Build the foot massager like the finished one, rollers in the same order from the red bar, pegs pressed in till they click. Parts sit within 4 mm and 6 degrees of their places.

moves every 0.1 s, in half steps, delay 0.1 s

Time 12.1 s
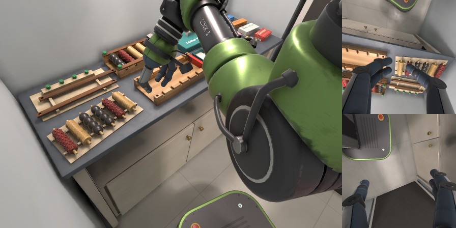C550 R616636343489597519452477585126t500425646i512574647m488574647e648528286 L491591353487598513433501426029t500524646i512477647m488477647e528537276

hold
hold
hold
B504502500
B514506501
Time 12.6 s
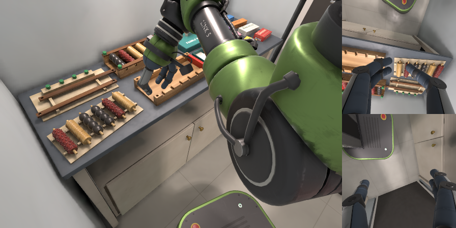C550 R616636342489598518452479585126t500425646i512574647m488574647e648528286 L491591352487599512433500426029t500524646i512477647m488477647e528537275

B529511503
B541516504
B550521505
B554523505
B554522505
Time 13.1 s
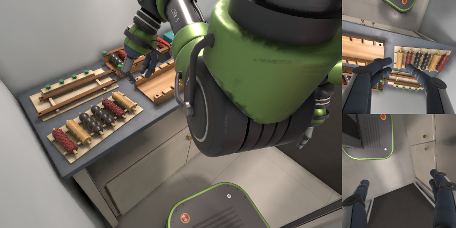C550 R601636357489598518451479584126t500425646i512574647m488574647e636528299 L476591365487598512434500425029t500524646i512477647m488477647e515537286

B548519504
B538515503
B525510502
B511505501
R507500495
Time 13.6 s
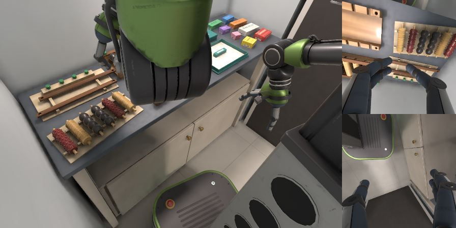C550 R583636373489598518450479584126t500425646i512574647m488574647e618528316 L458592380488599511435500424029t500524646i512477647m488477647e498537302

hold
hold
hold
hold
hold
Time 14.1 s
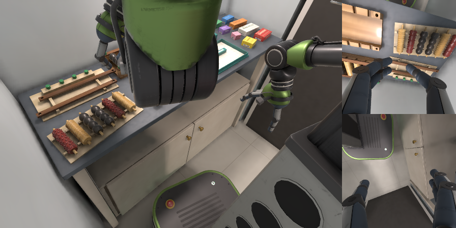C550 R585636372489598518450479584126t500425646i512574647m488574647e617528316 L459591379487598512435500424029t500524646i512477647m488477647e497537302

hold
hold
hold
hold
hold
